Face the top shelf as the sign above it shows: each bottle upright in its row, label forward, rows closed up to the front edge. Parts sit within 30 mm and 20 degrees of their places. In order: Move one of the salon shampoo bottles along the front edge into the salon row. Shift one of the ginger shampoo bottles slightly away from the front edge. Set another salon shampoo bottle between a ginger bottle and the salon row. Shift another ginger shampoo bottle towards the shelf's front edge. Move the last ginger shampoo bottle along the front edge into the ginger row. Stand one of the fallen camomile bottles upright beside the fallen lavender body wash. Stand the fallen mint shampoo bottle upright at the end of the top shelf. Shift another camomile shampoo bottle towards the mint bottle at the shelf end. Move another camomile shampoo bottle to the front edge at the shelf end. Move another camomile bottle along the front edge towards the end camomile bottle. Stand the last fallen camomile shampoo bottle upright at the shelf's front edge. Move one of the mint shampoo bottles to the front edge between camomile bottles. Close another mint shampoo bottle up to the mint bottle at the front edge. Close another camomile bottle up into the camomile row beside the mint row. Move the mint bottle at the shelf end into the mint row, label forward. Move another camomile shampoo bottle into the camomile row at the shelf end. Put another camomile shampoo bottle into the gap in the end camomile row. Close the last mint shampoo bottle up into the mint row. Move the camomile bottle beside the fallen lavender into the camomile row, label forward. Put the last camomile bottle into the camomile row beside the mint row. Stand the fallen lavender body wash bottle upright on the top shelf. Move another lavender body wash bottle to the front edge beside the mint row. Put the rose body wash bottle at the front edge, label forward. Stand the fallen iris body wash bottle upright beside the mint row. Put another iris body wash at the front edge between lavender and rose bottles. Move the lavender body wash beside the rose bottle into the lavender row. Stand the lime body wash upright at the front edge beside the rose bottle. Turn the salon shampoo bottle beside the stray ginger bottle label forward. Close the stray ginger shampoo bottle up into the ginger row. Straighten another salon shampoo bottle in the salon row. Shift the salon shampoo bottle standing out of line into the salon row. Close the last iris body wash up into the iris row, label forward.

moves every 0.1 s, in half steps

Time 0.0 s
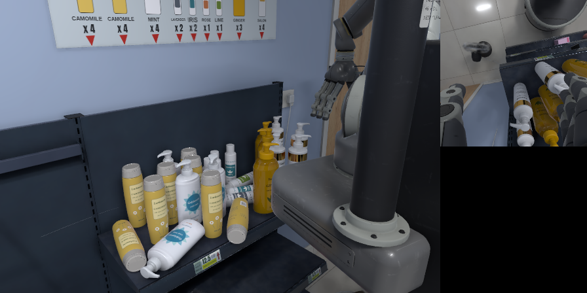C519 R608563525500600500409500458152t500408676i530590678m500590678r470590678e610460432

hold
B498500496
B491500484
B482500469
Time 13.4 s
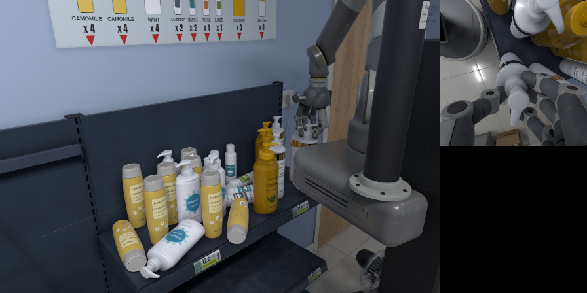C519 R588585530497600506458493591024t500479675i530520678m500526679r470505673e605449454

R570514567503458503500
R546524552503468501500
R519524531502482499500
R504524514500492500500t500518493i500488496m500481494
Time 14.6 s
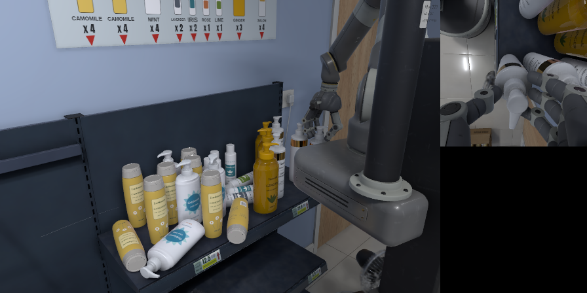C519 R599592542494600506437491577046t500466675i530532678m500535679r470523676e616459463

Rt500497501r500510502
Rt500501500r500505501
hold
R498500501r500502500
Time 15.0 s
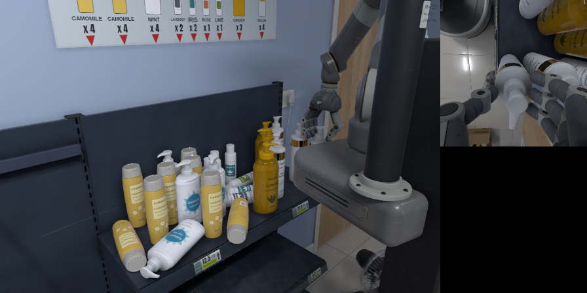C519 R599592542494600506437491577048t500463676i530534678m500535678r470533678e616459463

hold
R499500503
hold
hold
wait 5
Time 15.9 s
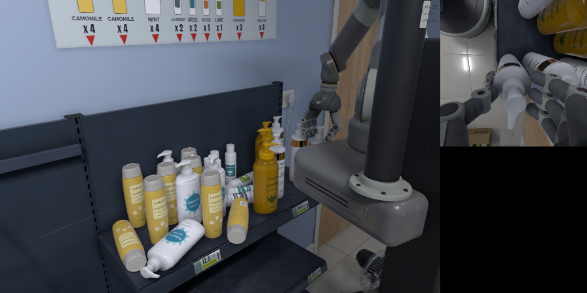C519 R599592542494600506437491577048t500463676i530534678m500535678r470534678e616459463

R499486498
R497468497502498499500t500496500i500504500m500504500r500505500
R490450493501490497500t500491500i500509500m500508500r500509500
R481440491499482494500t500492500
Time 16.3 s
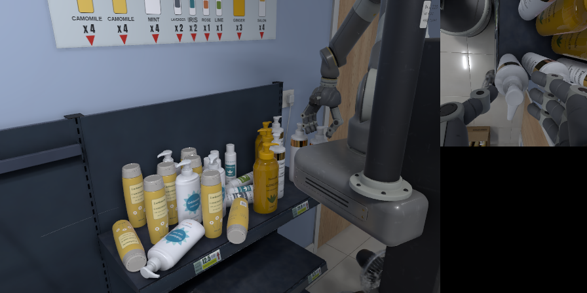C519 R598585542494600506434491575054t500460676i530538678m500538678r470538678e614456460

R467438500501472493500m500505500
R449446508503462492500
R429462524507448490500
R414478538509436491500
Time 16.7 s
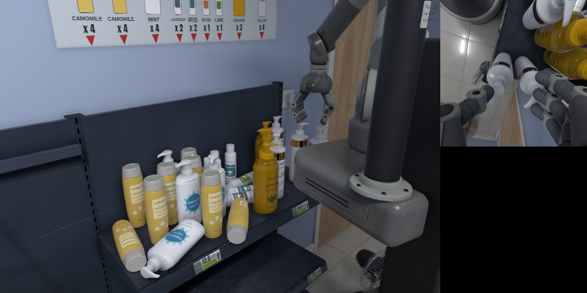C519 R587574544499600509415494552064t500455676i530543678m500542678r470542678e609452457

R405494546511430495500
R404502549514428496500
R407506547514428498500
R410510544513430500500e508536541
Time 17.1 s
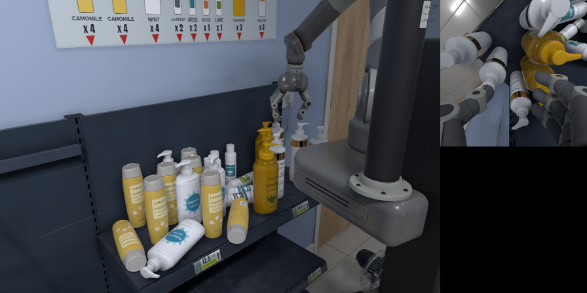C519 R566573554495599516400495499064t500455676i530543678m500543678r470543678e605457465

R424514535512438503500e512536536
R443516524511452504500
R461514511508468503500
R476510505505480502500
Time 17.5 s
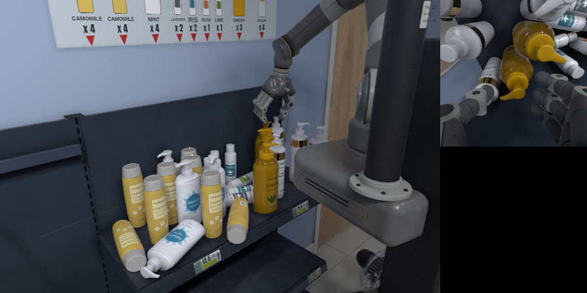C519 R552576560487597520408496462064t500455676i530543678m500543678r470543678e606464471

R489506501503490501500
hold
hold
R496534506
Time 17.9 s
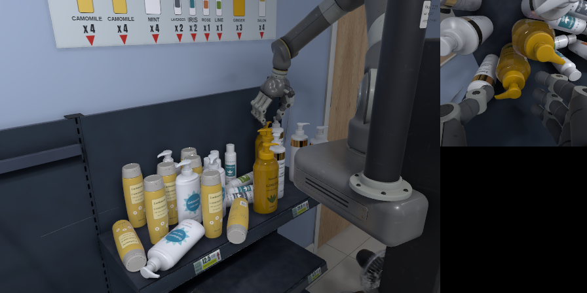C519 R551577560486597520410496458064t500455676i530543678m500543678r470543678e607464472

R493566514t500504500i500496500m500496500r500496500
R491570515t500512500i500488500m500488500r500488500
R493552510t500512500i500488500m500488500
R497526503t500512500i500487500m500488500r500488500
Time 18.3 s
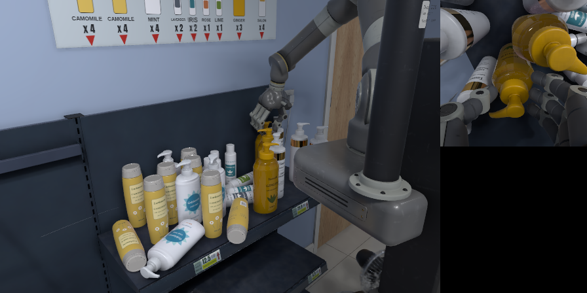C519 R549591563486597520410495458048t500463676i530534678m500535678r470534678e605471478

Rt500512500i500487500m500501500r500488500
R503500503t500504499i500498499m500496499r500499500
Rt500515495i500496498m500489497r500495498
R502502504t500524490i500493496m500481495r500488495
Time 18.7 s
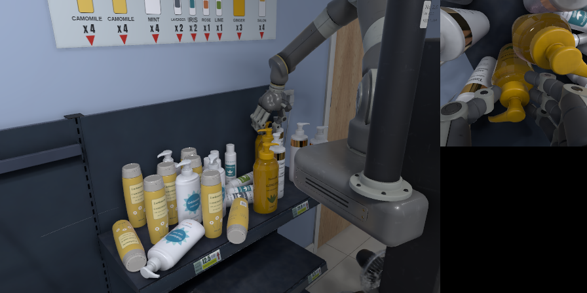C519 R549591563486597520410496458043t500468676i530525677m500535678r470530678e605472479

Rt500527489i500490496m500480494r500486495
Rt500528489i500490497m500477494r500483495
R503498501t500526490i500494499m500476494
Ri500497500
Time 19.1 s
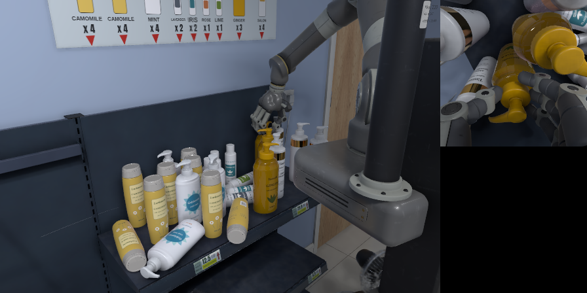C519 R550592563485597520410495458041t500471675i530514674m500535678r470530678e605472479

hold
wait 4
R501492502
R501484502
R500474500
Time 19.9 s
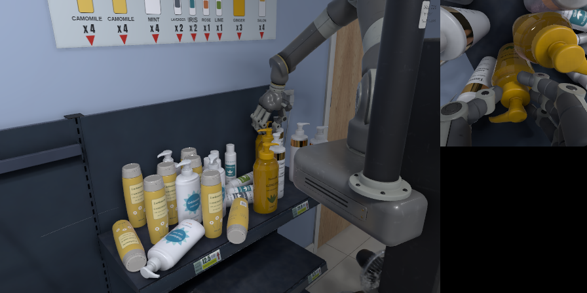C519 R550591564486597520409495458041t500471675i530513674m500535679r470530678e605472479

R499464498
R498472496
R501478497
R502486499
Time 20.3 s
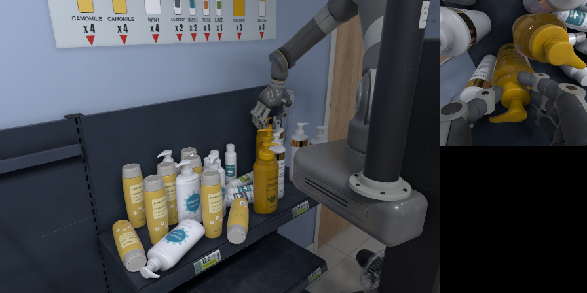C519 R550587563486597520409496458041t500471675i530513674m500535679r470530678e605470477

hold
hold
hold
hold
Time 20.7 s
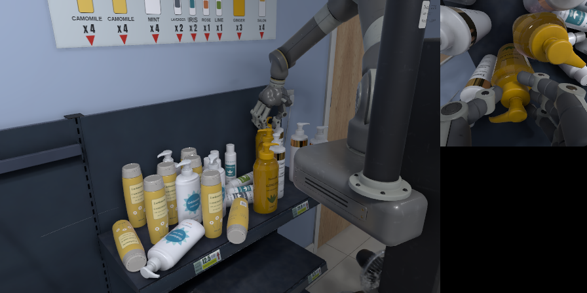C519 R550587564486597520409496458041t500471675i530513674m500535679r470530678e605470477

hold
R496494500501514502500
R491496504499526503500
R493502508500516504500
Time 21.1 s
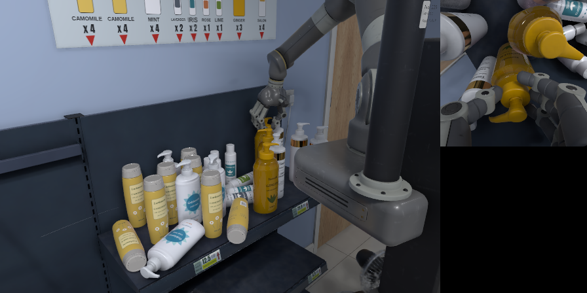C519 R548587564487597521405494468041t500471675i530513674m500535679r470530678e603470477

R497508508500498504500
R500504509500484504500
R498498510501480502500
R495502504500486500500
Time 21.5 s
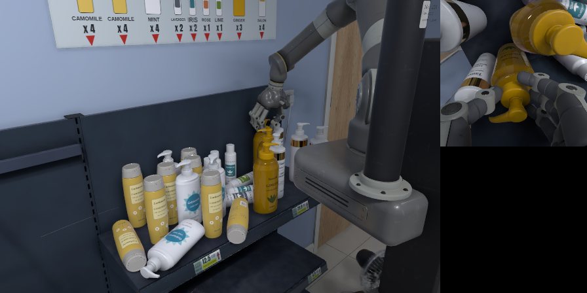C519 R548590567483597518409492459041t500471675i530513674m500535679r470530678e605474480

R496514500500494500500t500519494m500481495r500487496
R497510499t500507498m500493499r500495499
Rt500499500i500501500m500501500r500501500
Rt500498500i500502500m500502500r500502500
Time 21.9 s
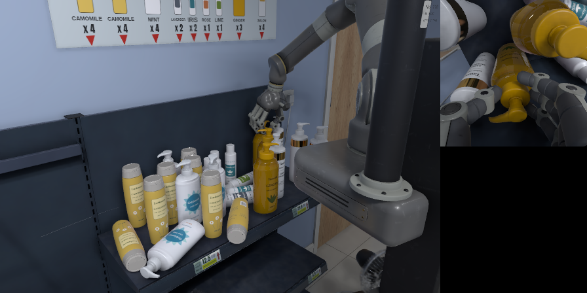C519 R547591567483597518410492457045t500469675i530514674m500537679r470531678e605475481

R497502499t500497500i500504500m500503500r500503500
R497502497t500496500i500505501m500504500r500504500
R497502497500498500500t500488500i500521503m500509499r500510500
Rt500487500i500522503m500505499r500508500
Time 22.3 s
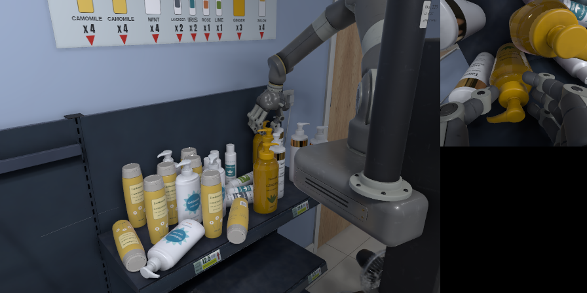C519 R547592566483597518410492457058t500461675i530527676m500543679r470538678e605475481

Rt500490500i500518502m500501499
Rt500497501i500510502m500498500
Ri500505501m500498500
hold
hold
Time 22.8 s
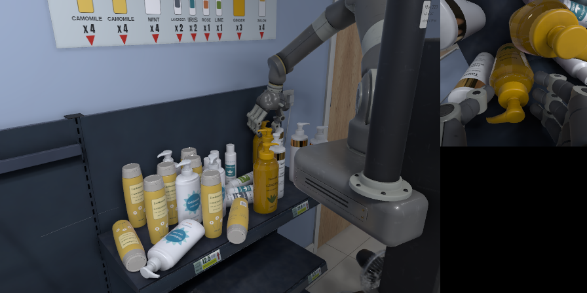C519 R547592566483597518410492457063t500456676i530541678m500542678r470541678e605475482

hold
R502482495
R504462489497502499500t500505500i500496500m500496500r500496500
R504436472493506499500i500495500m500495500r500495500e507466472
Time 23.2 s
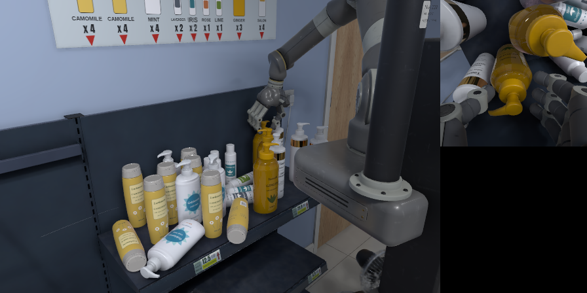C519 R547586564484597517410492458059t500458676i530539678m500540678r470540678e605473480

R502422453487510500500t500505500m500495500
R506434427483506497500t500507498i500497499m500497499r500497499
R509456401483502492500t500501500i500499500m500499500r500499500
R513480386485498491500m500499500
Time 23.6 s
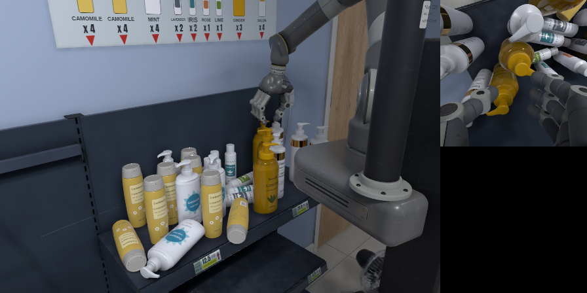C519 R549574546487599508408491462051t500463676i530536678m500537678r470536678e606462469

R517498380485494491500t500499500
R520510390487494491500
R518514410490494492500
R513512437492496493500e503486479
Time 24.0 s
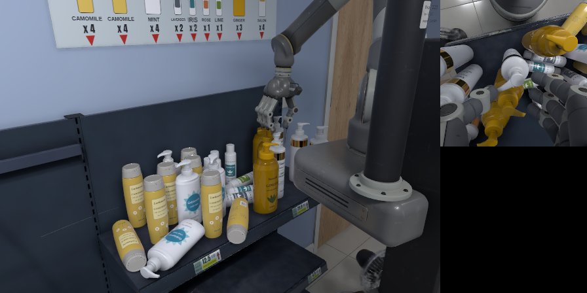C519 R553576524493600500409494459051t500462676i530536678m500536678r470536678e606452458

R509510463494498496500e505496491
R505506482
hold
hold
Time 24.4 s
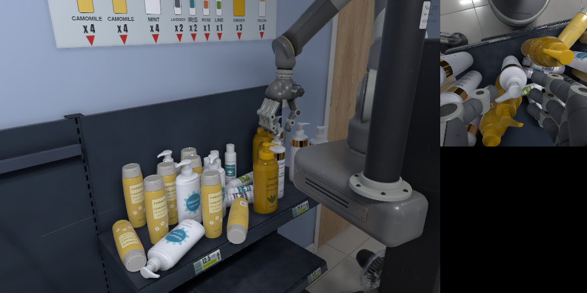C519 R554577521494600498409494459051t500462675i530536678m500536678r470536678e606452457

hold
R498536501
R497568499t500503500i500496500m500496500r500496500
R495572498t500511500i500488500m500488500r500488500
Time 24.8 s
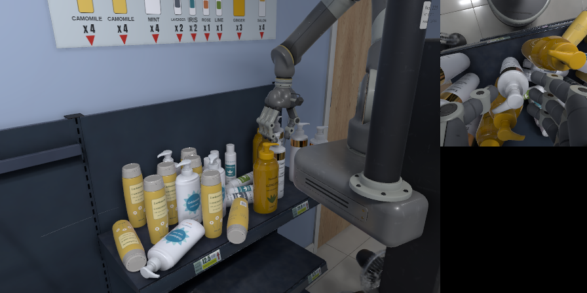C519 R553586521494600497409494459047t500463676i530534678m500534678r470534678e606455461

R497554499t500511500i500488500m500488500r500488500
R499528498t500511500i500488500m500488500r500488500
R502508499t500511500i500488500m500496500r500487500
Rt500511500i500489500m500502500r500489500
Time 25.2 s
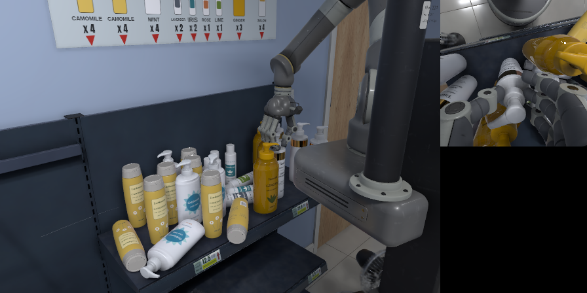C519 R553591521494600498409494459028t500474676i530519678m500526679r470520679e606458465

R503500501t500508497i500497498m500493497r500497498
R503502501t500517492i500495496m500484495r500493495
R503502501t500525487i500492495m500479493r500487493
Rt500521490i500494497m500481494r500488495
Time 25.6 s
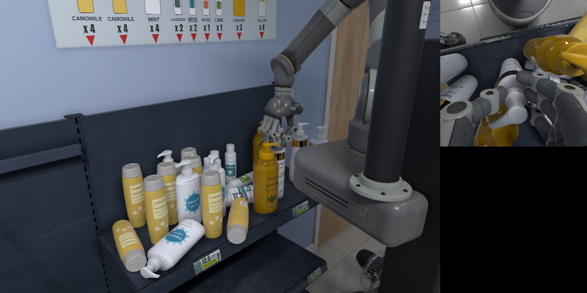C519 R553591521494600498409494458025t500478674i530511674m500527678r470520677e606458465

Rt500522490i500495498m500478493r500486495
hold
Rt500522490i500498500m500477493r500485495
Rt500523490i500498500
hold
Rt500524490m500476493r500485495
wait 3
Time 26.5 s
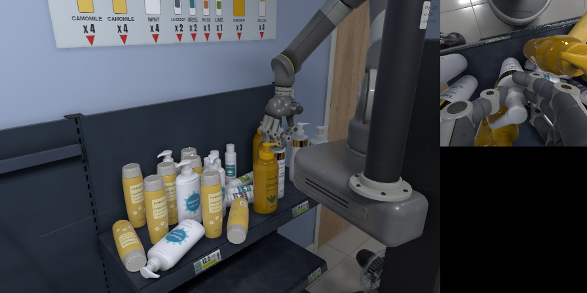C519 R554591521494600498409494459025t500478675i530506673m500526679r470519678e606458465

R500494500
R500486500
R500476500
R500468500
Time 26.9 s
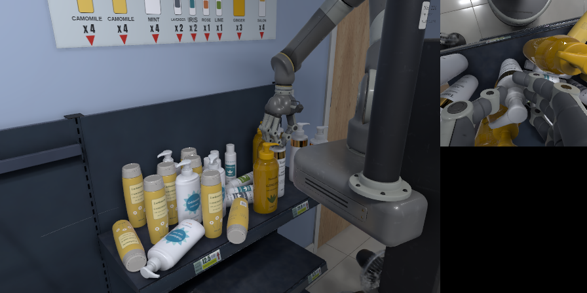C519 R554589521494600497409494459025t500478675i530506673m500526679r470519678e606457464

R500472500
hold
hold
hold
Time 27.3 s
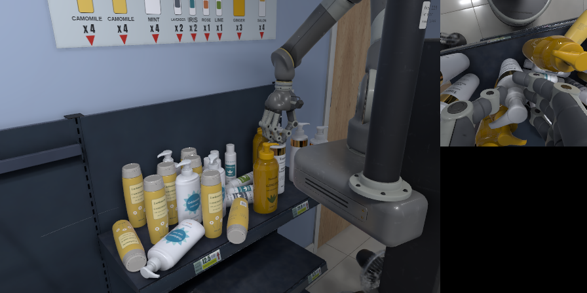C519 R554586521494600497409494459025t500478675i530506673m500526679r470519678e606456462

hold
hold
hold
R508482498500496500500
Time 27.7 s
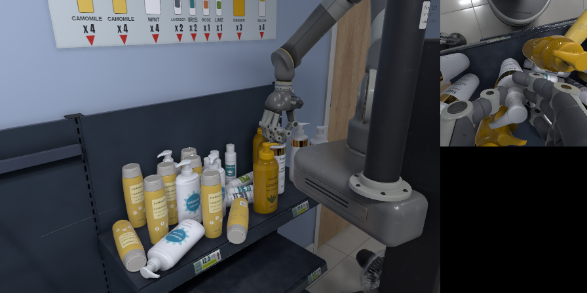C519 R554586521494600497409494459025t500478675i530506673m500526679r470519678e606456462

R518468496502494499500t500524489m500476491
R529452496502492499500
R537436498500490500500
R545414508500488500500
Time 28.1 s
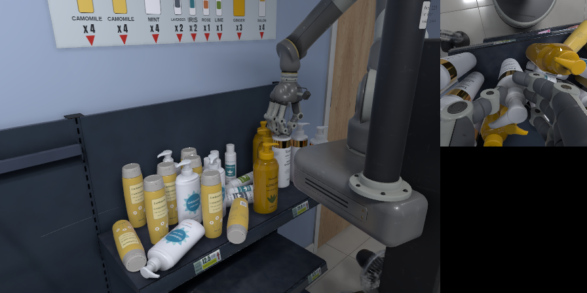C519 R559577520495600498412494453024t500478675i530506673m500526679r470519678e608451455

R550398519500486500500e521476451
R548386533500484500500e516484464
R540382548498484501500e507490481
R524384562500484500500
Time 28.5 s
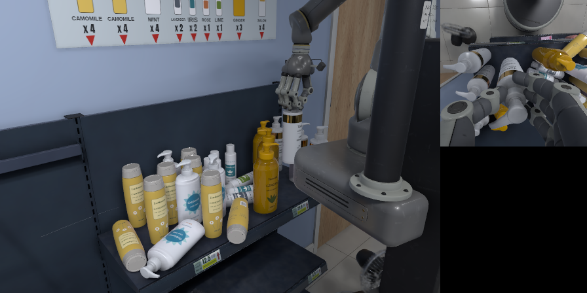C519 R569554527495600497418494443024t500478675i530506673m500526679r470519678e611447447

R507388572500484500500
R486398579500484500500
R467410586500484500500
R452428586500484500500
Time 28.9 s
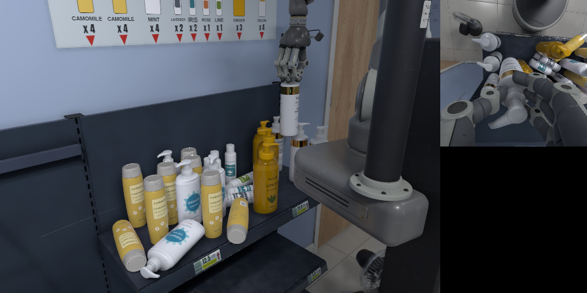C519 R568532544495600496426494433024t500478675i530506673m500526679r470519678e608451456

R446444582500486500500
R467454568500488500500
R497462554503490501500
R523484540503494501500
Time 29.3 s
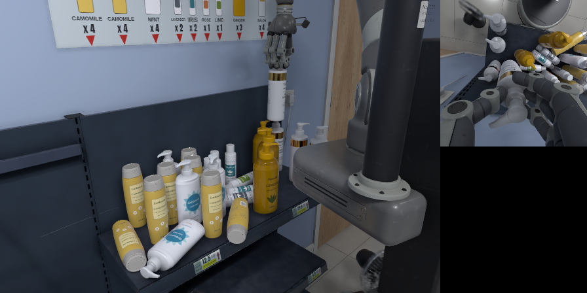C519 R560522560496600495432493427024t500478675i530506673m500526679r470519678e599461471

R536514530503496501500
R532548521
R521562512
R511540504e519512507
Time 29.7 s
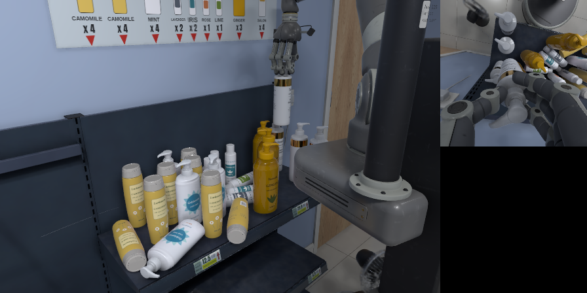C519 R567532565496600495434494425024t500478675i530506673m500526679r470519678e602466474

hold
hold
R501492497
Rm500475491
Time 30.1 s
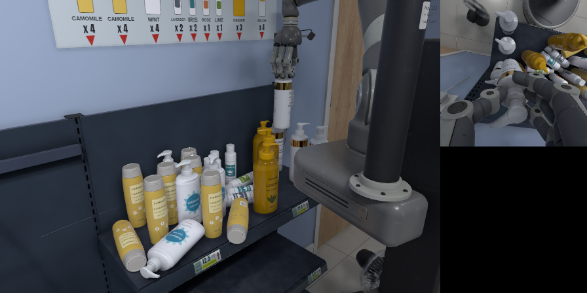C519 R567534565496600496434494425024t500478675i530506673m500526679r470519678e603466475

R502496499500500500500
hold
R499494498
hold
hold
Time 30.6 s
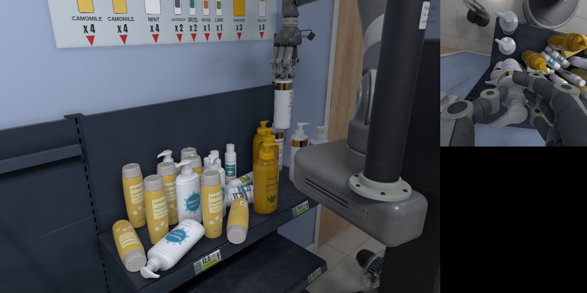C519 R567534565496600495434494425024t500478675i530506673m500526679r470519678e603467475

R489472496500498500500
R477448493501496502500
R466436489501494502500
R468440488500494500500
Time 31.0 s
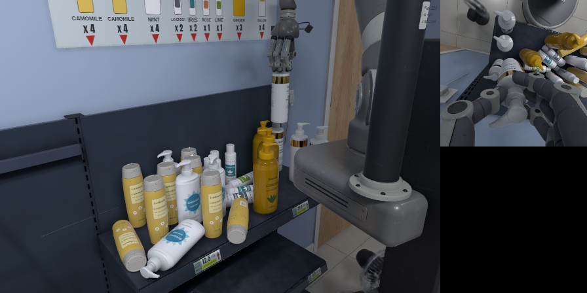C519 R564527564496600496435494424024t500478675i530506673m500526679r470519678e599465474

R470458492500496500500
R478478495500498500500
R504490498
R529496506501502502500
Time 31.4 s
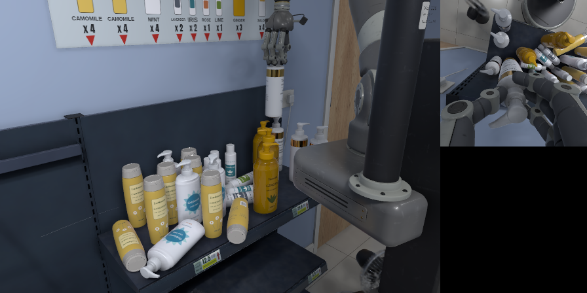C519 R559520563496600495438494422024t500478675i530506673m500526679r470519678e596465474

R542524509501504502500
R539554508500504500500
R525570506500504500500
R513566505e531512505
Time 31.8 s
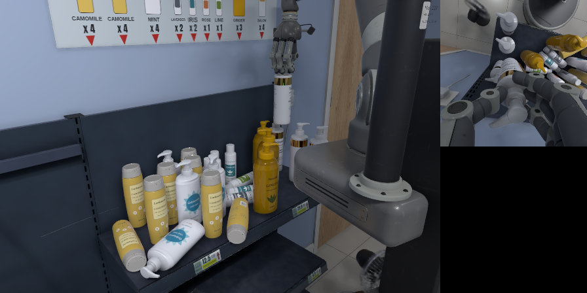C519 R567531565496600495435494424024t500478675i530506673m500526679r470519678e601466474

R509558500502502499500
R507552501503502501500t500523490m500474490r500486495
R504550500501502502500
R502548499
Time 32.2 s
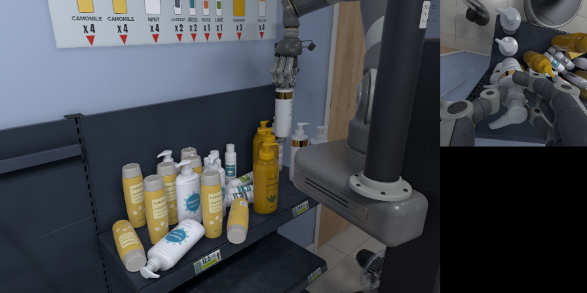C519 R568543565496600496434494425024t500478675i530506673m500526679r470519678e606469476

R503548501500502500500
R504548500
R504548500
R503546501503502501500
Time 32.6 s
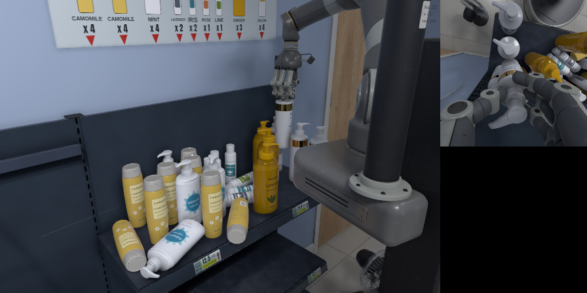C519 R569557566496600495433494426024t500478675i530506673m500526679r470519678e608472478

R502546499e516518510
R501546497501502502500
R502546499
R503546501500502500500
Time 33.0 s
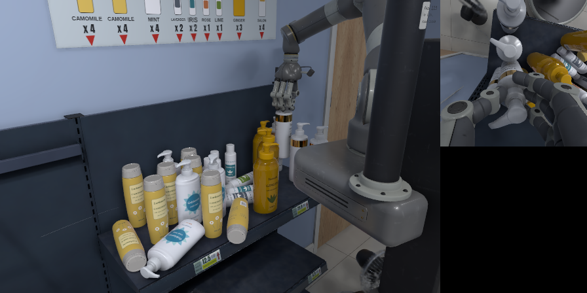C519 R569568566495600496432494427024t500478675i530506673m500526679r470519678e610476480

R500546500
R500546500
R502546499
R502544499503502501500
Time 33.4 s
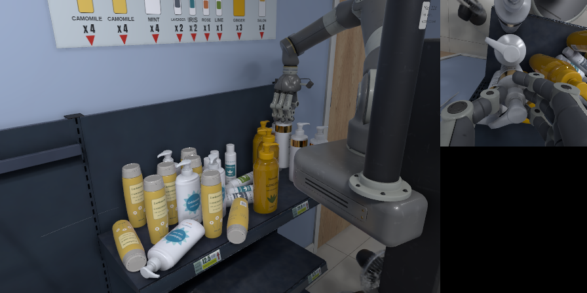C519 R569580566496600495432494427024t500478675i530506673m500526679r470519678e611481483

R500546500
R500542500
R499532498
R499524498500500500500t500518493m500480493r500490496
